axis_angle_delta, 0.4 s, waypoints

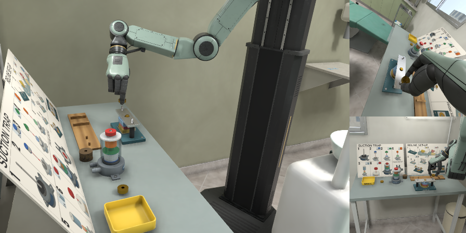R 518 -306 941, 0 0 -100, 68 73 0, 12, tips 20 34 149, 21 76 150, 8 54 75, -13 52 67. Base. Camera 1211 528 1325, -71 -59 -38, -65 75 7

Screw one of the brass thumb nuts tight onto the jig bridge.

position: -0.1 -0.1 -0.5; rotation: -0.45 -0.18 -0.87 0.5; gripper: 0.0; thumb: 0.0 0.9 -0.2; index: 0.1 -0.9 -0.2; middle: 0.0 0.0 0.0; ring: 0.0 0.0 0.0
base: 0.0 0.0 0.0
